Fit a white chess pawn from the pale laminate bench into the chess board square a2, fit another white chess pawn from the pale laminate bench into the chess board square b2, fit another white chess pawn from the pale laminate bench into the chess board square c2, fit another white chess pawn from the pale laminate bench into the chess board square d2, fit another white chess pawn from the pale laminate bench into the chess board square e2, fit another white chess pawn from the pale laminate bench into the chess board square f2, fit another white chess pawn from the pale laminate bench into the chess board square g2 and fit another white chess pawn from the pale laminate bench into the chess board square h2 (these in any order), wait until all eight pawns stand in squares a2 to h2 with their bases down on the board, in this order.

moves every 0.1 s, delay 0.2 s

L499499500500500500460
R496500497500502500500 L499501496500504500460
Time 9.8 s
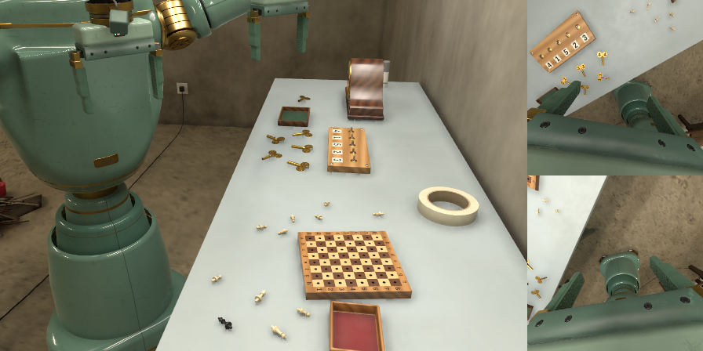C527 R442559431500600500421500439110e373512409 L507552488500600500420500440110e516519557

R490499493500506500500 L499504488500511500460
R481499484500513500500 L498509474500522500460
R471500475500521500500 L497513459500534500465
R464500468500526500500 L496517450500543500500
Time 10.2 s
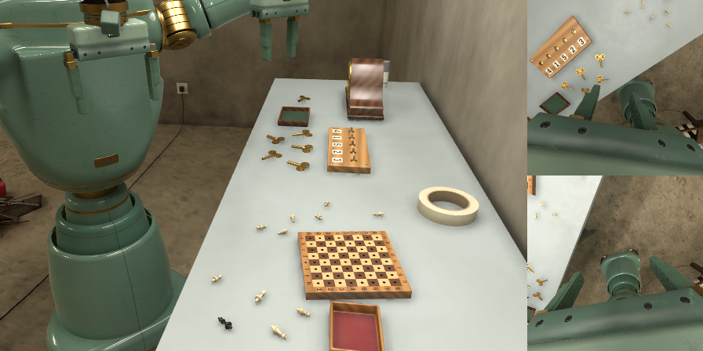C527 R438559428500600500415500447110e369513407 L507554483500600500411500454030e516520552

R461499466500528500500 L495519446500547500500
R460499466500528500500 L495520445499548499500
R459499466500528501500 L495520445499549499500
R463499469500526501500 L495520445499549500500e488533445
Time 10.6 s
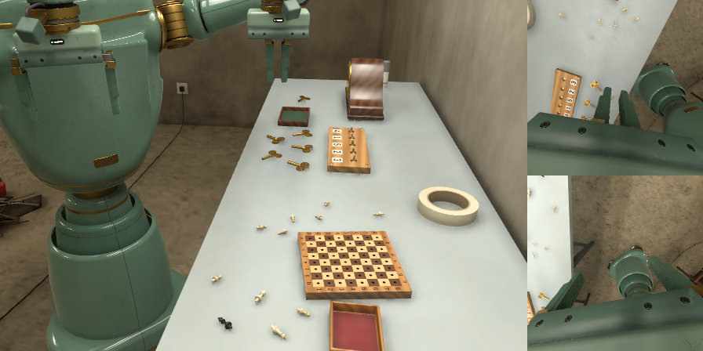C527 R422559414501600500401501484110e351515403 L505561461500600501402500518015e516527530

R468500474500522501500 L496520446499548500500e482532444
R476500480500517500500 L497519451499544500500e479523453
R484499488500511500500 L497515459499538499500
R492499495499506501500 L498511470499529499500
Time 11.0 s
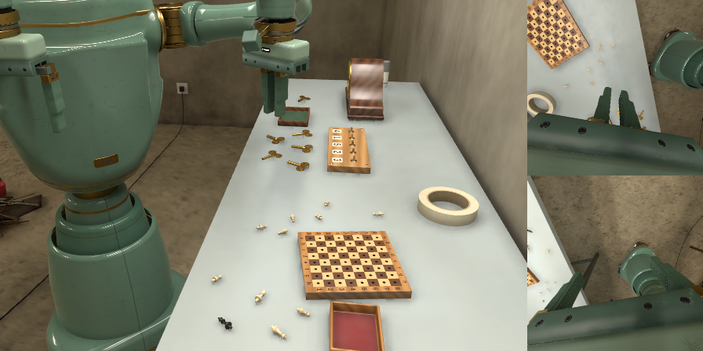C527 R409559402501600501401501517110e337517402 L503570438499600501435499576015e509538507

R497499498 L499507480499519499500
L500504489499510499500
L500501496499504499500
hold
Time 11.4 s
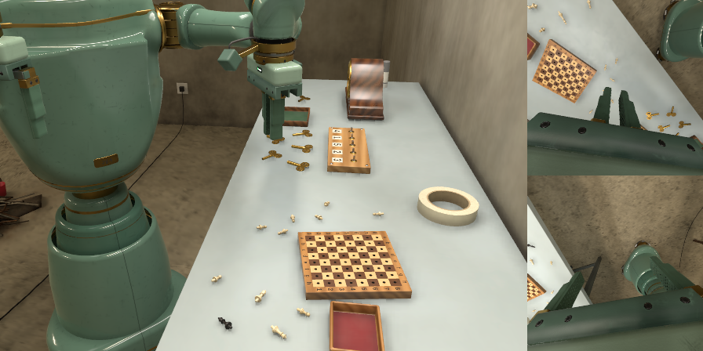C527 R407559401500600500402500522110e335517402 L502574429500600501462499593015e503542498

hold
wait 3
L499498501
hold
hold
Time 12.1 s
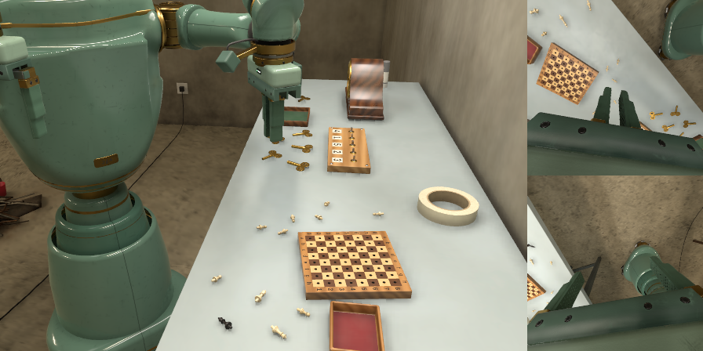C527 R407559401500600500402500522110e336517402 L503573429500600500462500593015e503542498

hold
R500501501 L500500501
R500506500e501508498 L500506500e503501501
R500514499501500500500e501516495 L501515499e507505502
R501522499e501522493 L501523499500500501500e510511502
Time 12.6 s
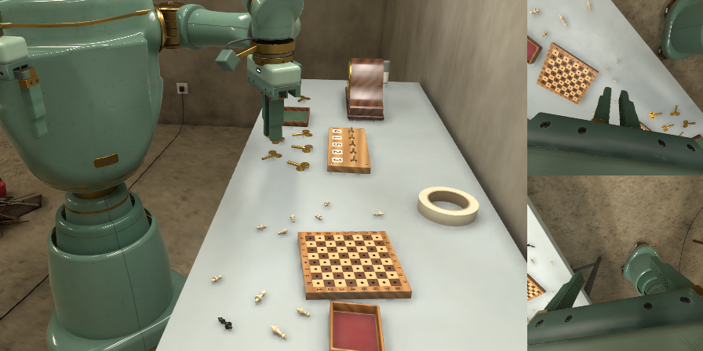C527 R407559401500600500402500522110e336518402 L502573429500600500462500593015e503542498

R501524499e501522493 L501525499e511514502
R500522500e501522493 L500523501e511516500
R499520501e501522493 L500519501500500500500e510515500
R500519501e501522493 L499519500e509514500
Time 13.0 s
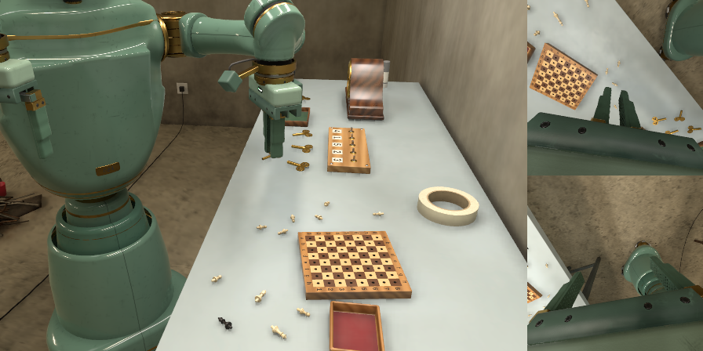C527 R407569400500600501402499522110e336528399 L503583428500600500462500593015e508548499

R500517501e501520494 L499517501e509513500
R499516501e501520494 L499515501e509513500
R498516501e500521494 L499515501e509512500
R499513502e501520494 L499512501e509509501
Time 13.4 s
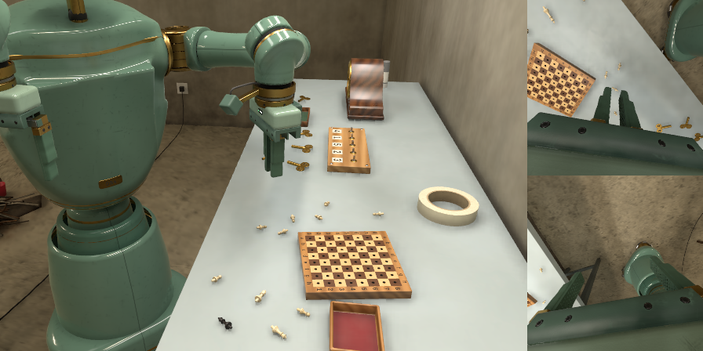C527 R407577400500600500402500522110e336537396 L503592428500600500462500593015e512554499

R499505502e501513496 L499505502e506503501
R499500502499500500500 L499499502
hold
hold
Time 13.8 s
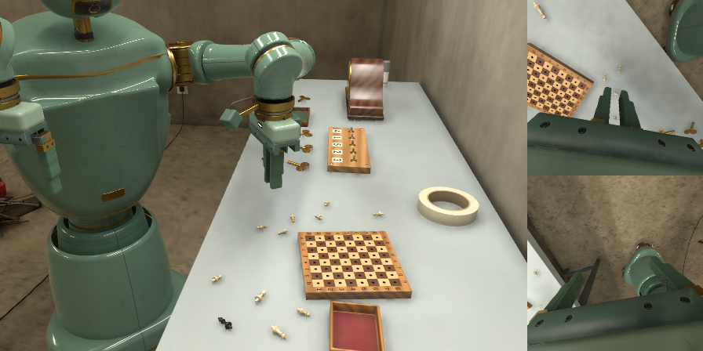C527 R407581400500600500402500522110e336542395 L503596428500600500462500593015e514556499

R500501500 L500501500500500500500
hold
L500500501
L500502500
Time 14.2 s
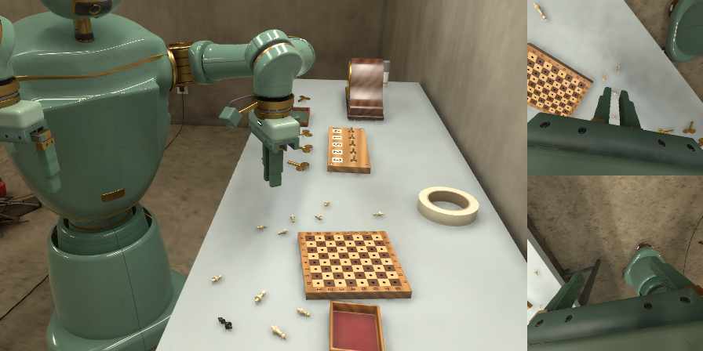C527 R407581401500600500402500522110e336542395 L502595429500600500462500593015e514556499

L502518494
L504538487
L504546486500501499500
L503541488499501499500
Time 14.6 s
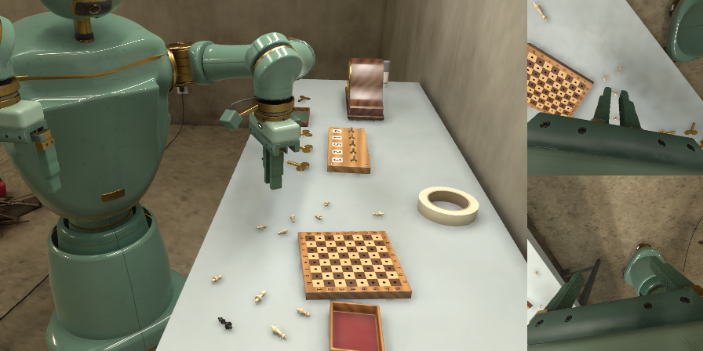C527 R407581401500600500402500522110e336542395 L503600427500600500462500593015e514561497

L502525494
L500510498
hold
hold
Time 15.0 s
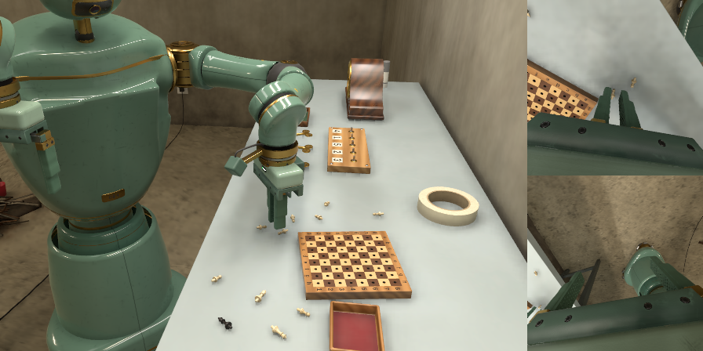C527 R407581401500600500402500522110e336542395 L504615423500600500463500593015e513569495

hold
L500504500500498500500
L500509500500497500500
L500511500
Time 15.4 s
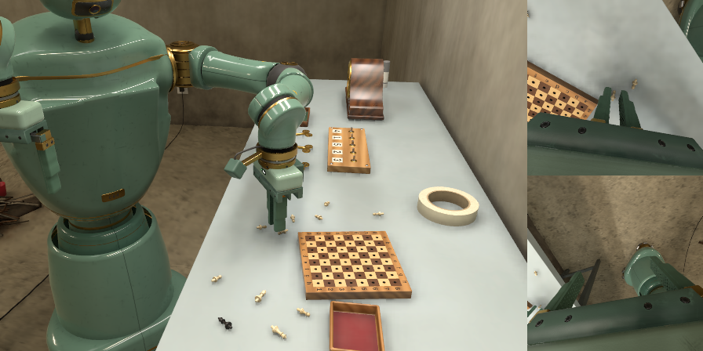C527 R407581401500600500402500522110e336542395 L504615423500600500463501593015e513569495

L500509500
L500505500
L499503501
hold
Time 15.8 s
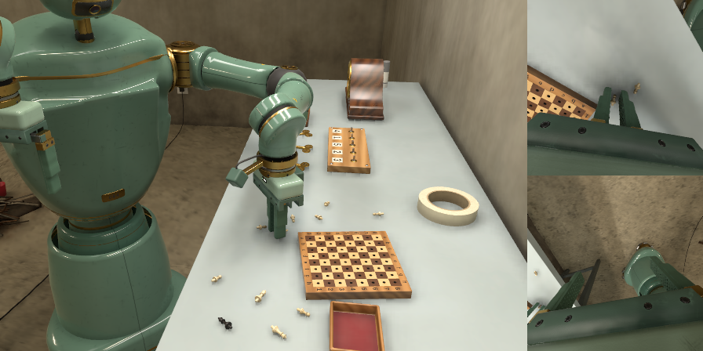C527 R407581401500600500402500522110e336542395 L504619422500600500460500592015e512571495

hold
L500500500
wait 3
L500499501500500500485
hold
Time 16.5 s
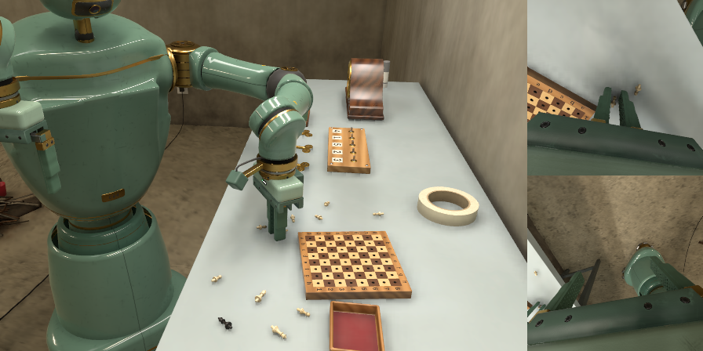C527 R407581401500600500402500522110e336542395 L504620422500600500460500592014e512571495

hold
hold
L499498501
L499492501500499500500
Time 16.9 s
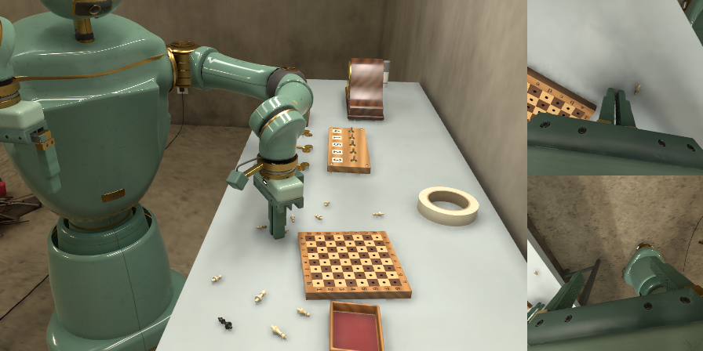C527 R407581401500600500402500522110e336542395 L504620422500600500460500592005e513571495

L501484500500497500500
L508477498498489502500
L515475497496479505500
L524477496494466508500
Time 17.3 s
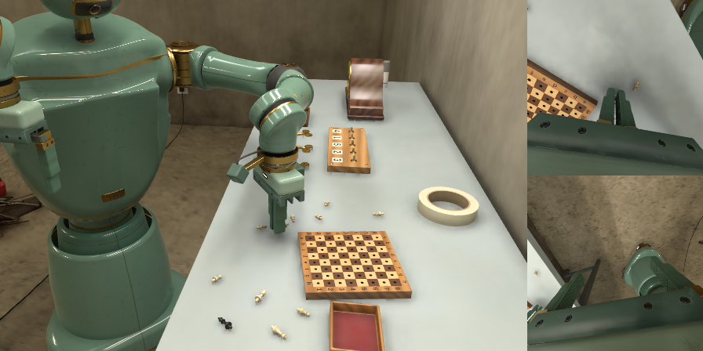C527 R407581401500600500402500522110e336542395 L505614422499600499454501589005e513568495

L531482495491456509500
L536488495488451508500
L537494495486450506500
L537497495485450503500
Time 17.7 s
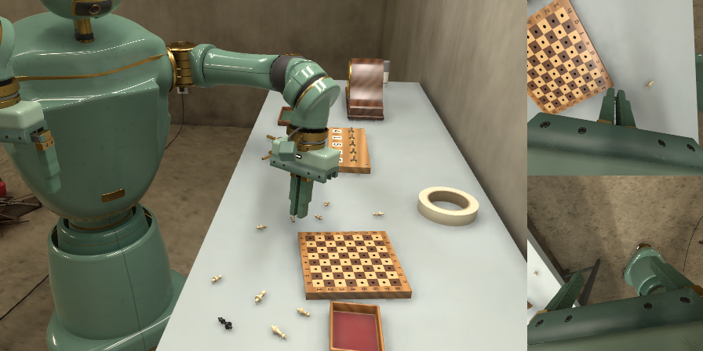C527 R407581401500600500402500522110e336542395 L518606420492598484412501548005e516564501

L537498496485450501500
L537499497485450498500
L537499498485450495500e506495515
L537499498486450492500
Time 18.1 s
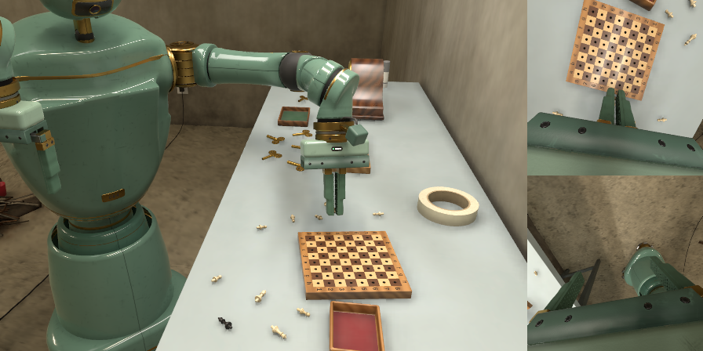C527 R407581401500600500402500522110e336542395 L534606418509592463403500476005e521565510

L537500498488450490500
L536503499490450488500
L534506499492451486500
L530507500495456486500
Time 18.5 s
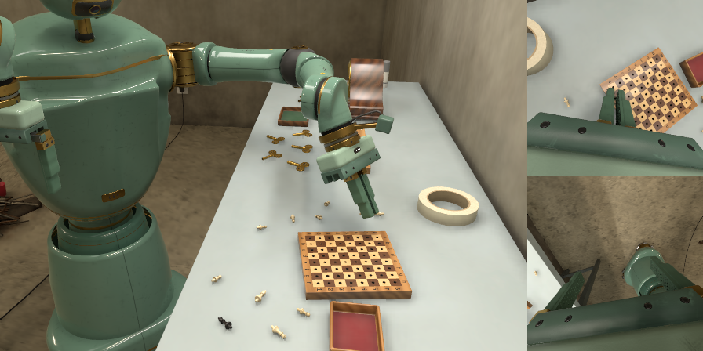C527 R407581401500600500402500522110e336542395 L549606417547583468444500417005e519563507

L524507500497463488500
L516506500499474491500
L509505500500484494500
L503503501
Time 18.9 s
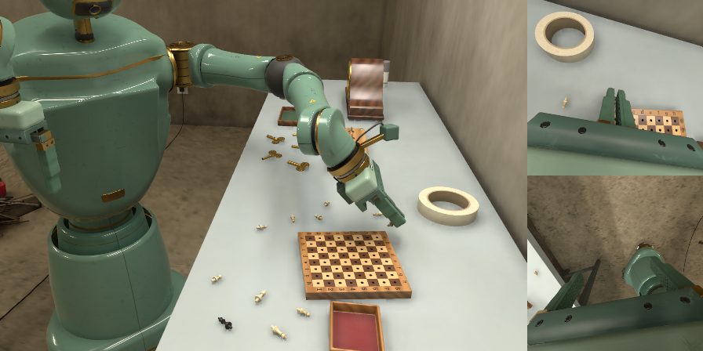C527 R407581401500600500402500522110e336542395 L560610416569573496495499400005e509566490

L500501501501498498500
hold
hold
hold
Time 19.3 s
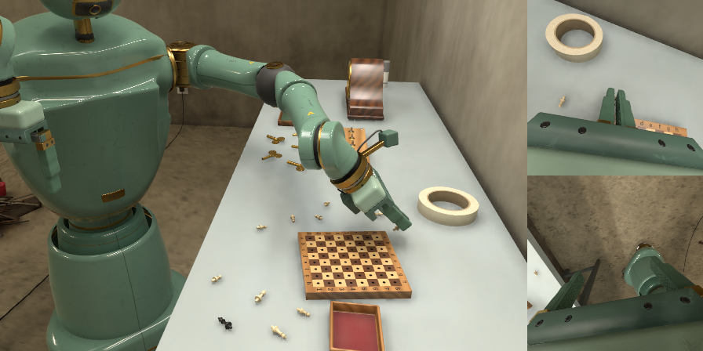C527 R407581401500600500402500522110e336542395 L561611417571570501502500400005e506567487

hold
L499505500500501500509
L499510500
L499511501500501500500
L497507501500501500509
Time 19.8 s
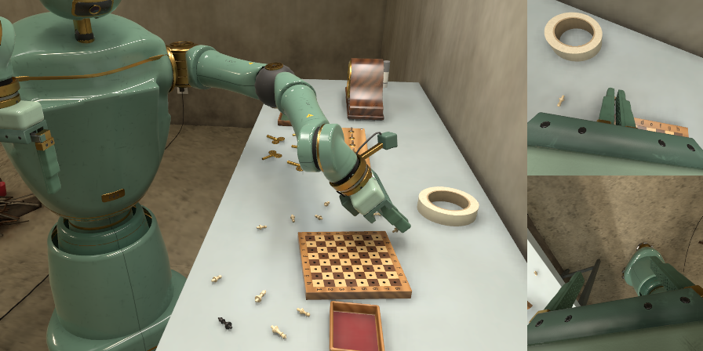C527 R407581401500600500402500522110e336542395 L561613416571570501501500400005e506568487

L495503501
L494499500
L493496500e501494501
L493494500
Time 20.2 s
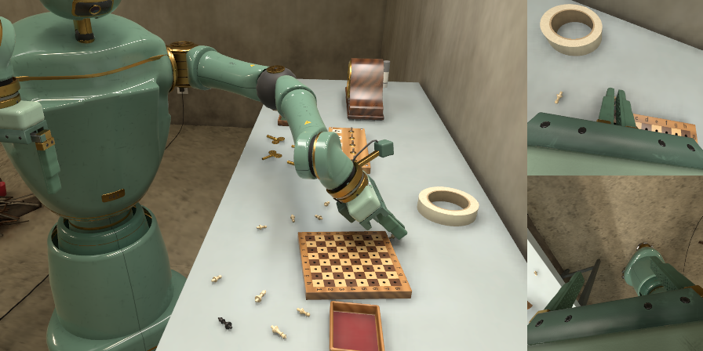C527 R407581401500600500402500522110e336542395 L559615416571570500500500400005e507569488

L492493501500500501509
L492493501
L492493501500500501500
L493493500500499502500
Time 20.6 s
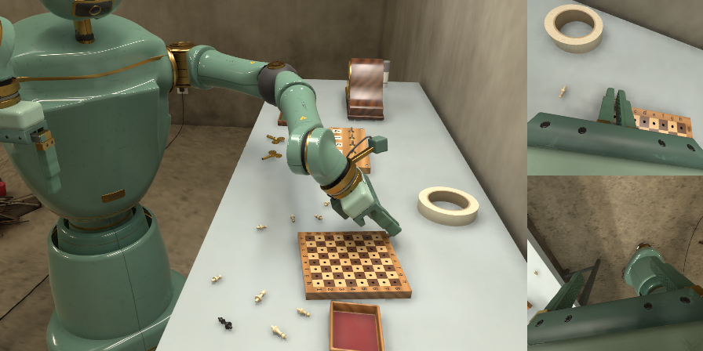C527 R407581401500600500402500522110e336542395 L556613416571571500500500400006e508567488

L494492500500499505500
L495492500499500506500
L497494500
L499498501
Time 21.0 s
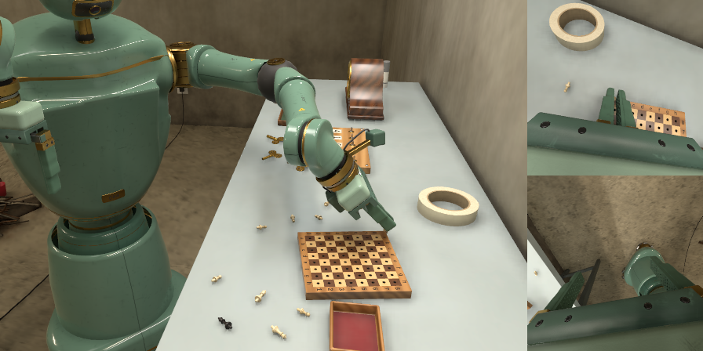C527 R407581401500600500402500522110e336542395 L554610416566575500500500400006e508565489

hold
hold
hold
L491499499501507502490
L480499498501515505500
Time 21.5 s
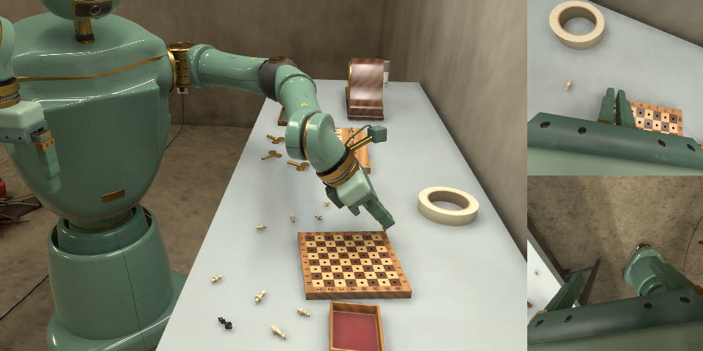C527 R407581401500600500402500522110e336542395 L554609416566575500500499400006e508564489

L464499497502528509500
L451500495503538512500
L448501495504539512500
L453502495505535511500e509501516
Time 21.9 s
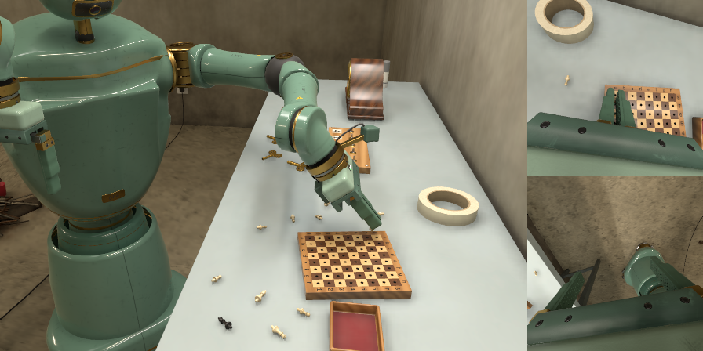C527 R407581401500600500402500522110e336542395 L543609415557581483471501404005e515564499

L466503496505525508500
L479504498503516505500
L489503500501508502500
hold
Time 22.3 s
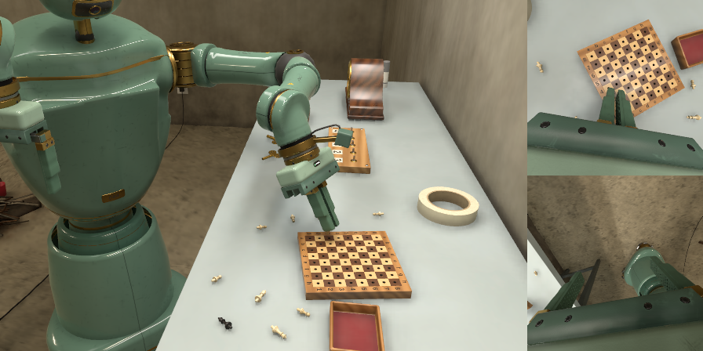C527 R407581401500600500402500522110e336542395 L526610413535588469433500426005e518565503

hold
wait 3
L500499499
L500500499
L500501500
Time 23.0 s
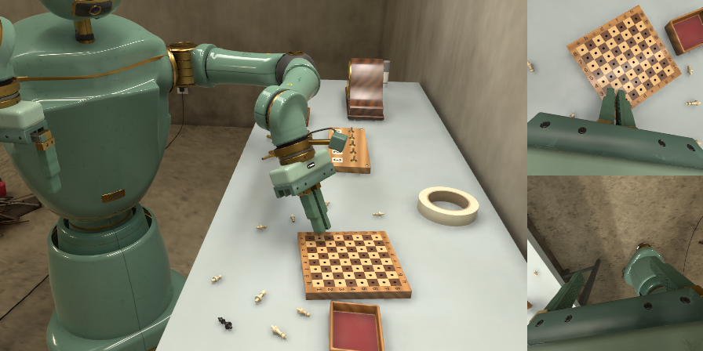C527 R407581401500600500402500522110e336542395 L524611413533589467430500429005e518565503

L500502500
L501502500
L500501500
L499501501
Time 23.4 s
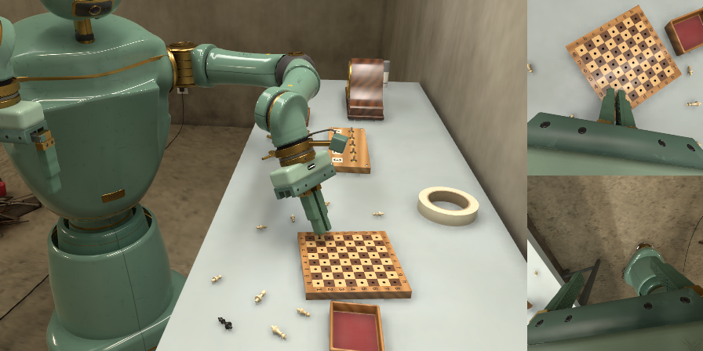C527 R407581401500600500402500522110e336542395 L525612413533589467430500429005e518565503

hold
hold
hold
hold
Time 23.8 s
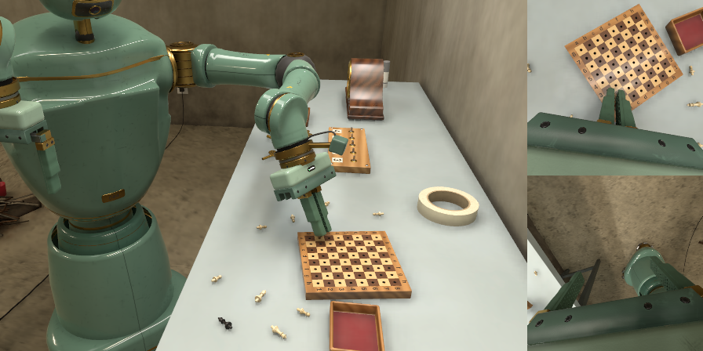C527 R407581401500600500402500522110e336542395 L525612413533589467430500429005e518566503

L500501500
L500503500500500500514
L500503501500500500510
hold
hold
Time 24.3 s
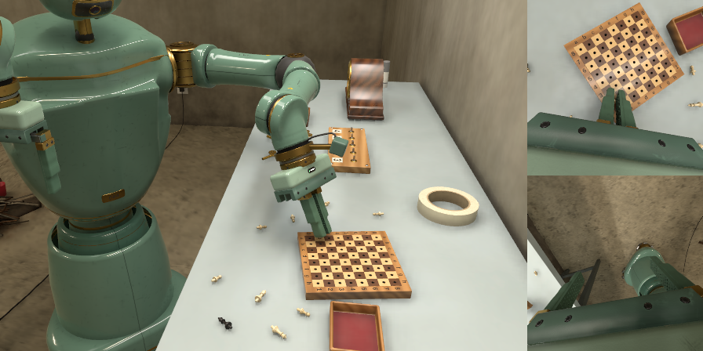C527 R407581401500600500402500522110e336542395 L525613413533589467430500429019e518566503

L499498500
L499491500501501500500
L498486503502503502500
L491490514507513506500
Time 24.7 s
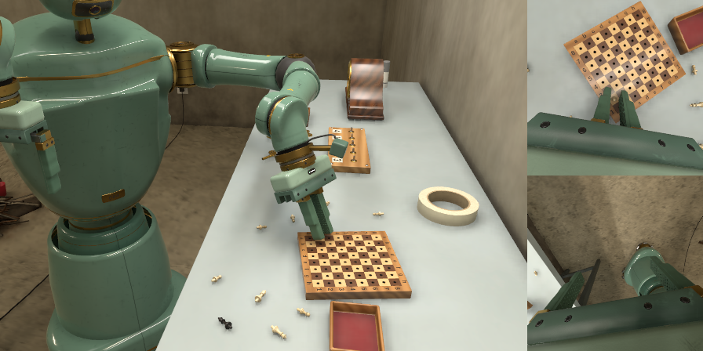C527 R407581401500600500402500522110e336542395 L525613413533589467430500429015e518566503

L483498526514525511500
L476505536522535513500
L473509540526540513500
L478508533522533509500
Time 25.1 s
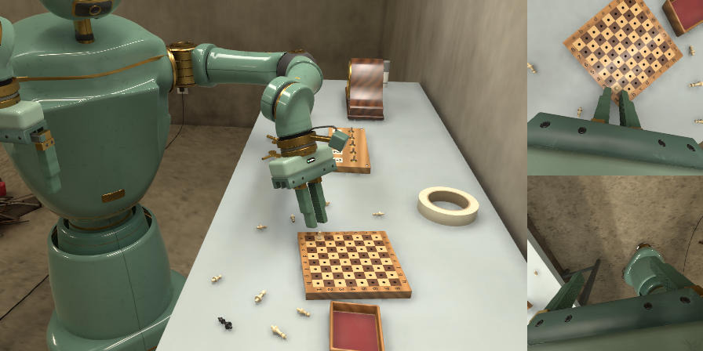C527 R407581401500600500402500522110e336542395 L520610420516595475414501449015e519564507

L486506522515521505500
L494504511509510502500
hold
L499500501
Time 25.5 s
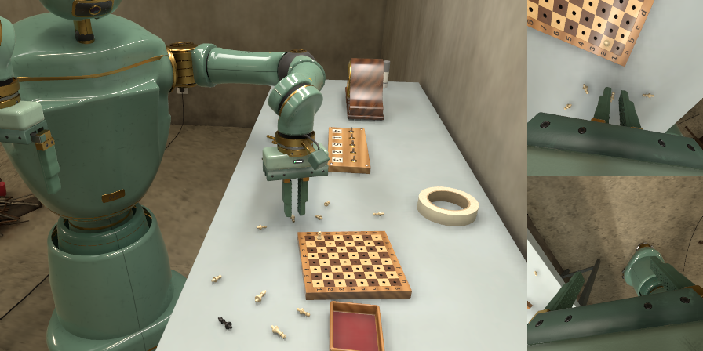C527 R407581401500600500402500522110e336542395 L512614432500600498401500487015e519564505

hold
hold
L501504500500501500500
L502510499
L502512499
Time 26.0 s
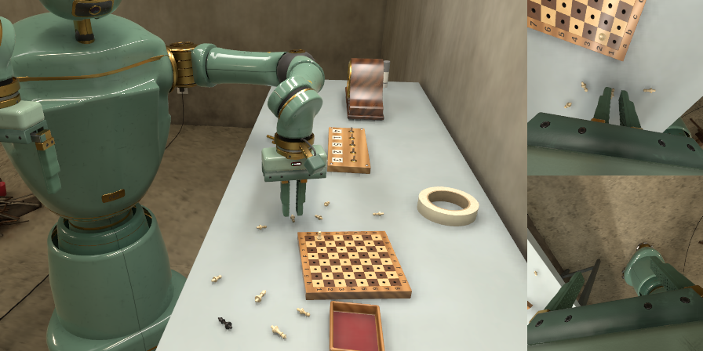C527 R407581401500600500402500522110e336542395 L512614432500600500401500489015e518565505

L501509500
L500506501
L499503501
hold
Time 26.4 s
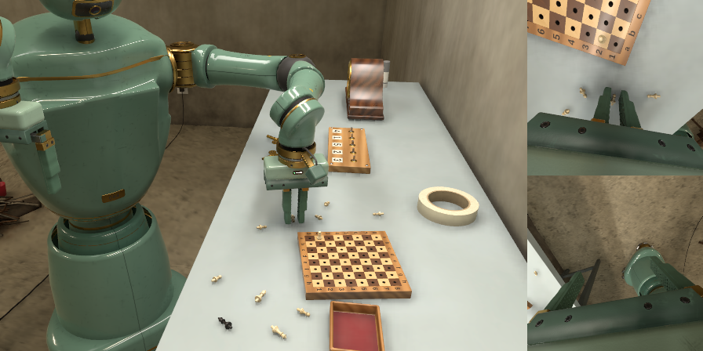C527 R407581401500600500402500522110e336542395 L513619432500600501401500490015e518567504

hold
hold
hold
L501498500499501500485
hold
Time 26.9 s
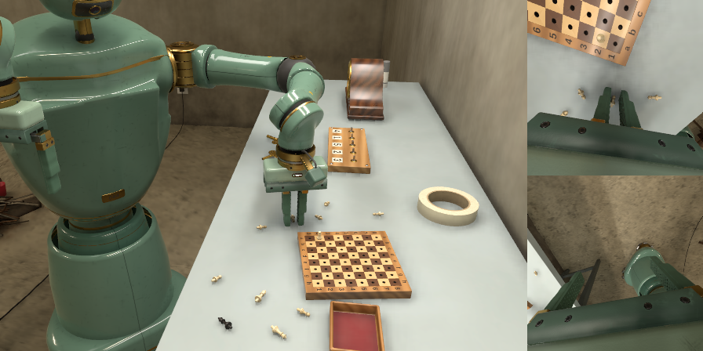C527 R407581401500600500402500522110e336542395 L513620432500600500401500490015e518567505

L500499501500500500500
hold
L500498500
L500492500
L502484500499498500500
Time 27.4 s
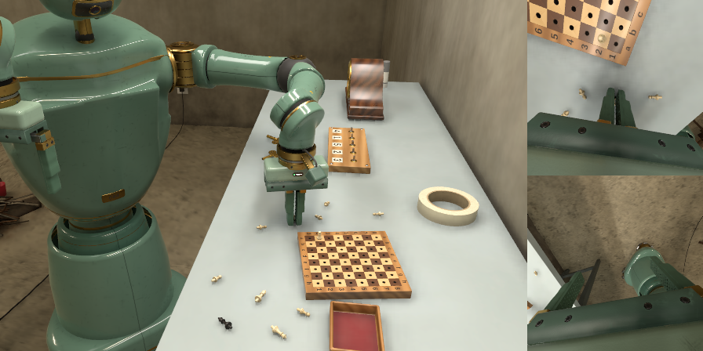C527 R407581401500600500402500522110e336542395 L513619432500600500401500490005e519567505

L511477497495490499500
L522475493490480498500
L536478488484469494500
L546483485480460490500
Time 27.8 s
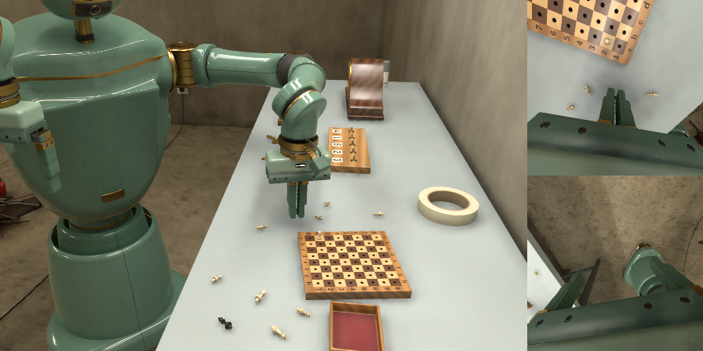C527 R407581401500600500402500522110e336542395 L516612431501600495402500480005e519563507

L551488484479456486500
L552494484481455483500
L552500484485455479500
L550504485488456477500
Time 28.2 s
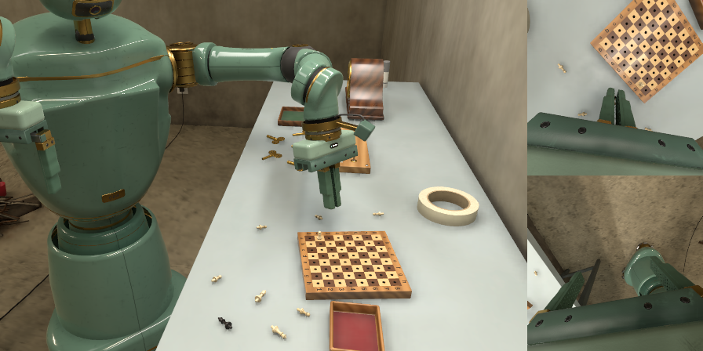C527 R407581401500600500402500522110e336542395 L536606425524594476429500430005e520562510

L544507487491461478500
L536508489495468481500
L525507493498477486500
L514505496499486490500
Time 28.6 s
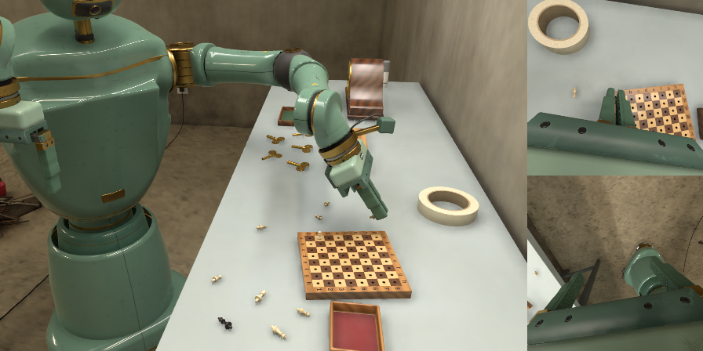C527 R407581401500600500402500522110e337542395 L555609418561578489482500402005e512564494

L506502499499493495500
L501500500500498498500
hold
L499500500
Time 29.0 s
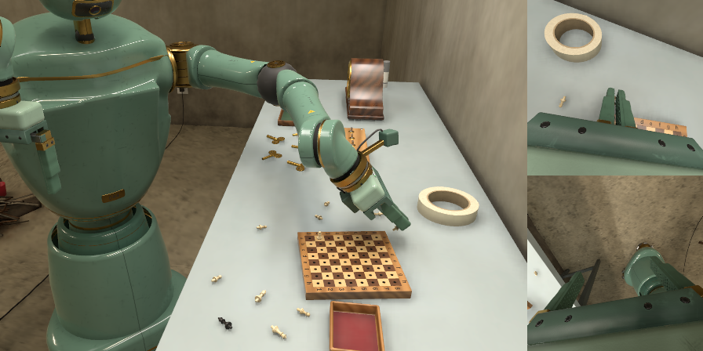C527 R407581401500600500402500522110e336542395 L561610417570571500501500400005e507567488

hold
hold
L499505500500500500509
L498510501
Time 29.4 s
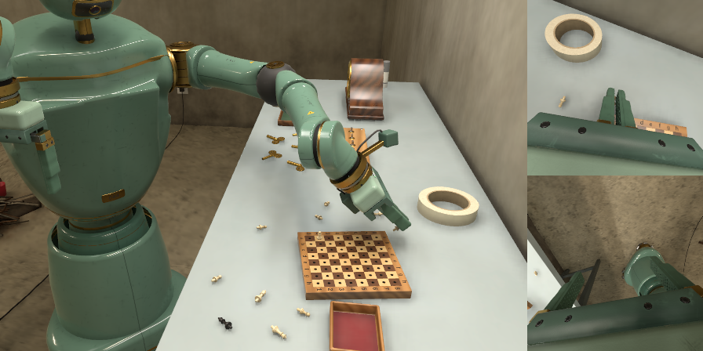C527 R407581401500600500402500522110e336542395 L561611417571571500500500400005e507567487

L497511501
L497508501500500500509
L495503500
L494499500
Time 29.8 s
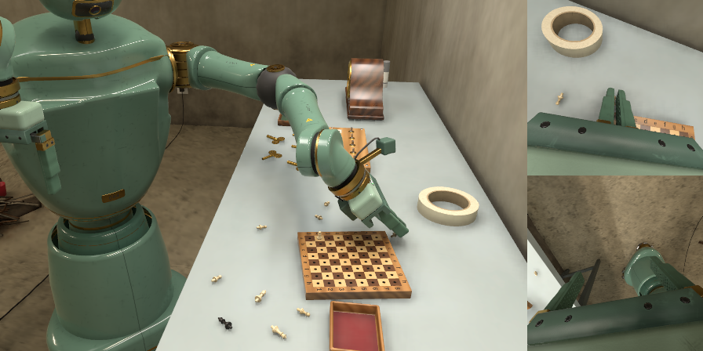C527 R407581401500600500402500522110e336542395 L560615417571571500500500400005e507569488

L493496500e500494500
L493494501
L492493500500499500509
L492494501
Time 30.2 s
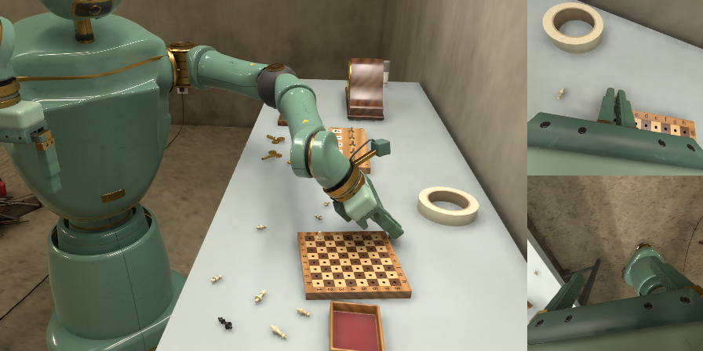C527 R407581401500600500402500522110e336542395 L558614416571571500500500400006e507567488

L492494500500500501500
L493493500500500503500
L494492501500500505500
L495492500499500505500
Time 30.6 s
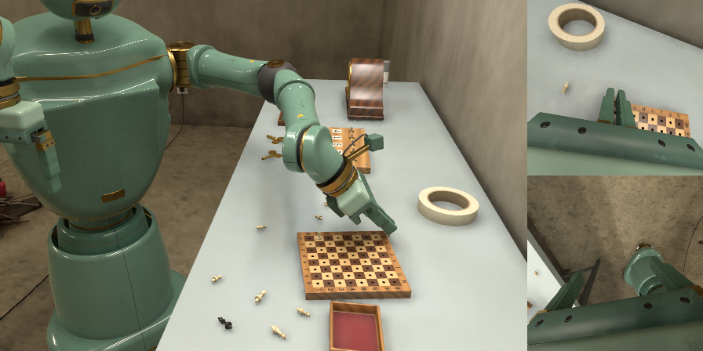C527 R407581401500600500402500522110e336542395 L554612416569572501501500400006e507566488

L497494500499500504500
L499497501500500502500
hold
hold
